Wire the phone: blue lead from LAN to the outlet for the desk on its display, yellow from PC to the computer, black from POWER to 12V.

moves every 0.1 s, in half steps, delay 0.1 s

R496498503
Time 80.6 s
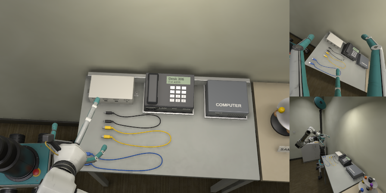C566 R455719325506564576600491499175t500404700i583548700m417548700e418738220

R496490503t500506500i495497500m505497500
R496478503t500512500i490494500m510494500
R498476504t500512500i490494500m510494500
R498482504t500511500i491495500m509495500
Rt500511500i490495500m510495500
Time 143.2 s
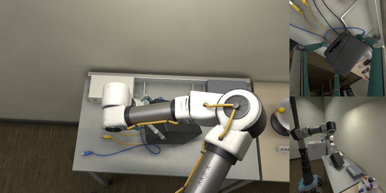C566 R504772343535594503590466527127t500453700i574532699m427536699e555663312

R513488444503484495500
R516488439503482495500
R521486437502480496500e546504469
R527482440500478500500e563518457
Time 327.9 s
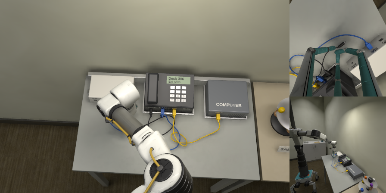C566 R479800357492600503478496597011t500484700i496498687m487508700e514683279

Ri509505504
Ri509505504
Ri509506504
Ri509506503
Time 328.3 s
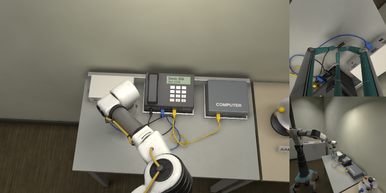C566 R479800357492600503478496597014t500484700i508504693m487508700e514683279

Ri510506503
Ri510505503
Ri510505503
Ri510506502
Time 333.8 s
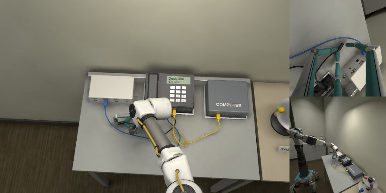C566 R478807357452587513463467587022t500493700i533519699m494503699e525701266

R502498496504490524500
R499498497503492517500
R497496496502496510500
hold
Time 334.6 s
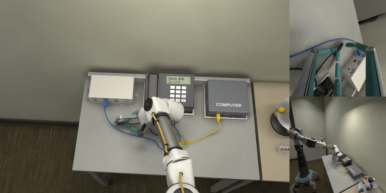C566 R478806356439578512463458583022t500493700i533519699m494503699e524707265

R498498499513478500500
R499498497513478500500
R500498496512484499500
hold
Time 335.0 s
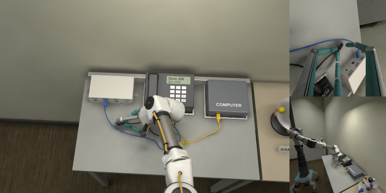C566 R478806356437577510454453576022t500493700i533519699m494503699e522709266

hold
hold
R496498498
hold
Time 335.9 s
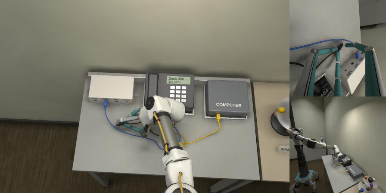C566 R478806356437577510452452573020t500493700i530517700m494503699e523709266

Ri496498501
Ri496497500
Ri495497500
Ri495497500
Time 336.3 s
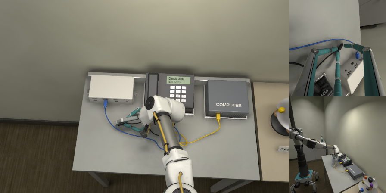C566 R478806356437577510452452573017t500493700i526515701m494503699e523709266

Ri495497500
Ri495497500
Ri494497499
Ri494497499
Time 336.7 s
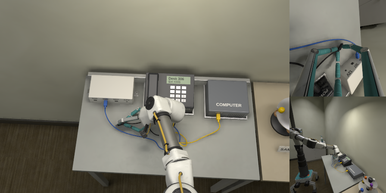C566 R478806356437577510452452573012t500493700i520511701m494503699e523709266

Ri494497499
Ri495497499
Rt500501499i495497499m501500500
Rt500502499m502500500e496526494
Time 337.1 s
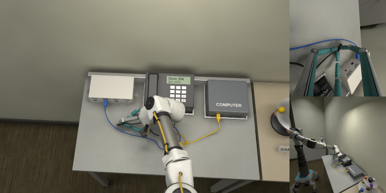C566 R478806356437577510452452573008t500493700i515509700m494503699e523709266

Rm503500500e495542487
Rt500504499e493556481
R498496499500500500500m503499500e489560481
Rt500505499m503499499e484562481
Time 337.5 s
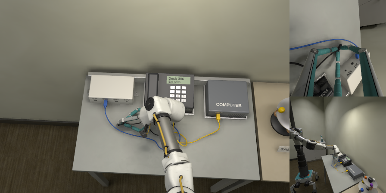C566 R478806356437577510452452573007t500493699i514509700m494504700e522714263

Re481560484
Re478560485
Re475560488
Re469560490
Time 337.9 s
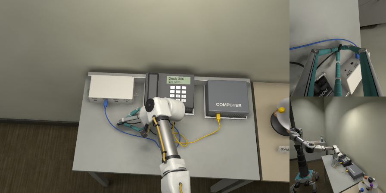C566 R478806356437577510452452573007t500495699i515509700m495504700e520723260

Rt500501500i497498499m502498499e469556492
R499494497t500505498i491494497m507495497
R497488496500502500500t500508496i488492495m511493495
R499474493499512502500
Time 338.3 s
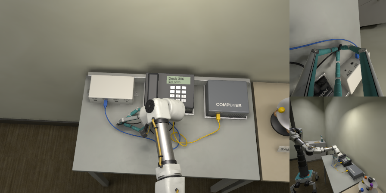C566 R478806356437577510452452573006t500494700i515509700m495503700e516732258

R499458488499524506500
R498450481499534511500t500508498
R497450479499542515500
R496458480500546518500
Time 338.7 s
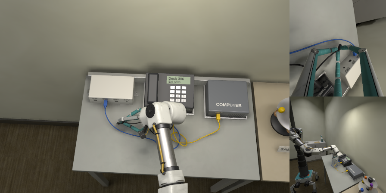C566 R478801355437576516462451578005t500495699i514508700m496503699e520733252

R497464483500548518500
R497472483500548518500
R496476485500548518500
R494482484500548518500
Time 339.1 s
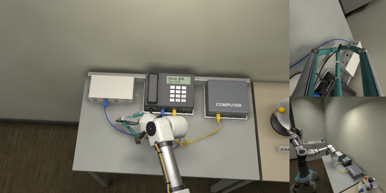C566 R478795354436570533489449585005t500495699i514508700m496503699e527735237

R495486487500550518500
R493488488501550516500
R493490488501548516500
R492490489500548518500
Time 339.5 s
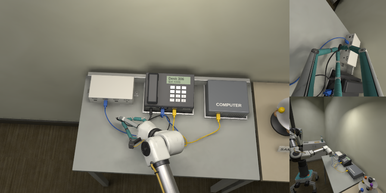C566 R478792353442564550518449584005t500495699i514508700m496503699e530736225

R491492491500548518500e489528439
R491496491500548518500
R490498493500548518500
R489498495501550516500
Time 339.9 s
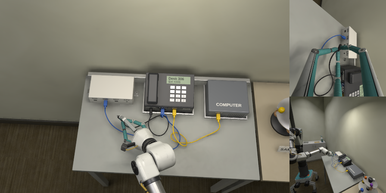C566 R478791352452559565544453576005t500495699i514508700m496503699e529740215

R490500497501550516500
R490504497501550516500i488493496
R493506501501550516500t500510496i486492495m512492495
R493508501499550515500t500508497i489493496m510494496
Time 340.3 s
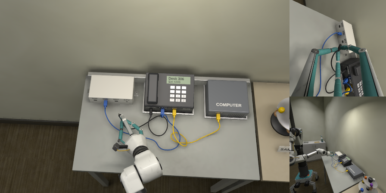C566 R478791353466555576567458561005t500495699i514508700m496503699e519752207

R494510504499550515500t500509497i487492495m511493495
R493514505499550515500t500507498i488493496m509495496
R494520508499550515500t500508497
R494526513500544513500
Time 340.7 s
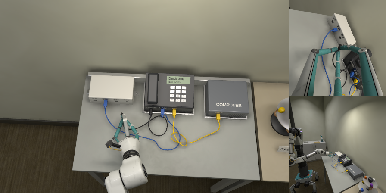C566 R478793354483553583585466540005t500495699i514508700m496503699e499767204

R495532515501538512500
R494526513501526507500
R497514507
hold
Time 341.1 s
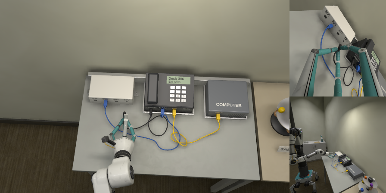C566 R479798356498553585594472520005t500495699i514508700m496503700e479776205

hold
hold
hold
R497506507508504497500
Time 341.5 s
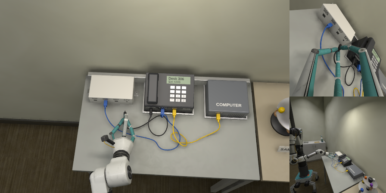C566 R479799357500553585595473517005t500495699i514508700m496503700e477777206

R496514518516508494500
R495522529523512493500
R494524535526512492500
R496520536521510492500
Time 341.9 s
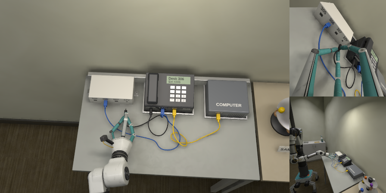C566 R479801360505545589595469511005t500495699i514508700m496503700e470778206

R495514533516508494500
R496506522
R497502512
hold
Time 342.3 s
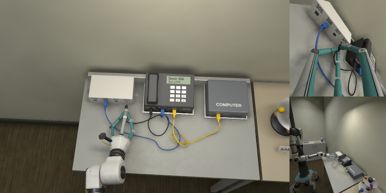C566 R479803366509537592594466504005t500495699i514508700m496503700e458780209

hold
R498496499501500498500
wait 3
R497498501
R498498504
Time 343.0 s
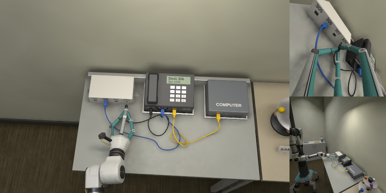C566 R479803366510537593594465504005t500495699i514508700m496503700e457780209

R498498508
R499498511
R498498513
R498498513
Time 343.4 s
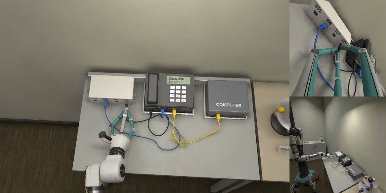C566 R479803367510537593594465504005t500495699i514508700m496503700e457780211

R499498511
R499496511
R498496513
R498496514i488492495m510494495
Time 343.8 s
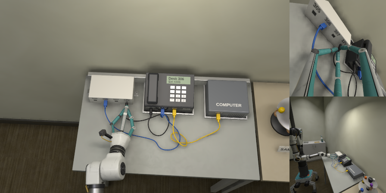C566 R479803369510537593594465504004t500496699i514509700m496503699e457780213

R498496514t500509497i487491495m512493495
R499496517t500510496i485490494m513493494
R498496519t500511496m514492494
R499496521
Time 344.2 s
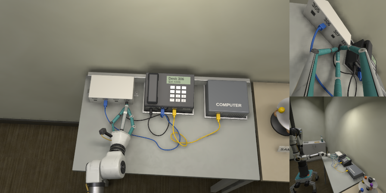C566 R479803371510537592594465504004t500495699i514508700m496503699e457780214

hold
hold
hold
R497496510
R498496504
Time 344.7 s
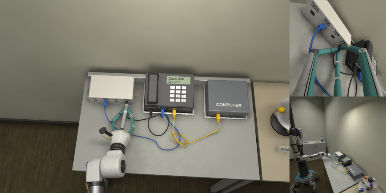C566 R479803371510537592594465504004t500495699i513508699m496503699e457779215

R496496498
R498496495
hold
hold
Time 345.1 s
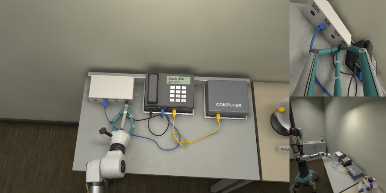C566 R479803371510537592594465504004t500496699i514508699m496502699e457780215

R497496496t500509497i487492495m512494495
Rt500507497i489493496m510495496
hold
hold
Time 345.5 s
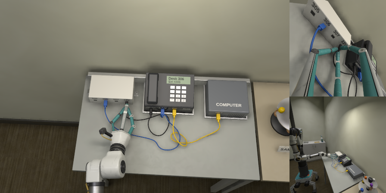C566 R479803371510537593594465504005t500495699i514509700m496503699e457780214

Rt500497499i503502499m497502499
hold
hold
Rt500496499i505503500m497502499
Rt500495501i506503501m496502500
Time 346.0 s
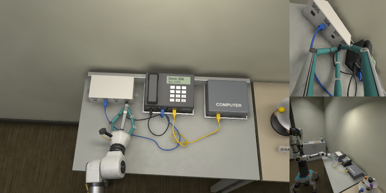C566 R479803370510537593594465504011t500492698i517510699m493504698e457780214

Rt500494501m496502500
Rt500493502m495503501
Rm495503501
Rt500495500i501500500m495503501
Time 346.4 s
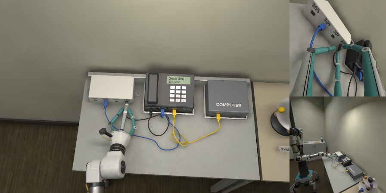C566 R479803370510537593594465504025t500484699i522513700m488507699e457780214

Rt500496500m495503500
Rt500495500m495503500
Rt500494500m495503500
Rt500495500m495503500
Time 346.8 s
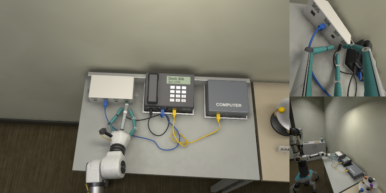C566 R479803370510537593594465504034t500478699i523513700m481511699e457780214

Rt500496500
hold
R496494498t500496500i503502500m496502500
R498486495t500491500i508505500m491505500e511500496
R497474492t500487500i512507500m487507500e513500491
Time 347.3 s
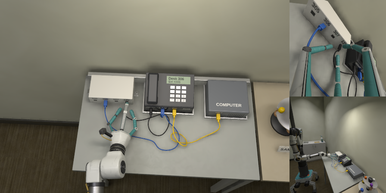C566 R479803370510537593594465504042t500472699i523513700m477513699e457780214

R498458486t500487500i512507500m488507500e519500487
R496440480498500499500e525498485
R495428473492498498500t500497500e544496488
R494418466487494496500
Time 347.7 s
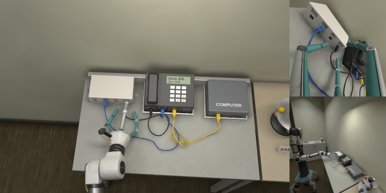C566 R479797369510537592594465504073t500457699i537521700m463521699e459780212

R491408454481492493500
R485402439477490493500
R481402424475488492500
R477408418475488492500e572482499
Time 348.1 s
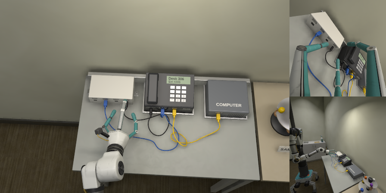C566 R478784362508545589592463510074t500457699i538522700m462522699e469778211

R477418418475488492500
R477430423477490491500
R478442430481492493500
R481456442485494495500
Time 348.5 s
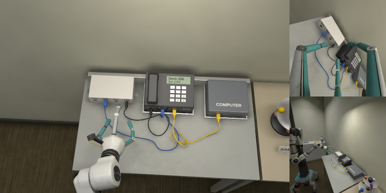C566 R475771348505556583590461521074t500457699i538522700m462522699e479776211

R487470463
hold
hold
hold
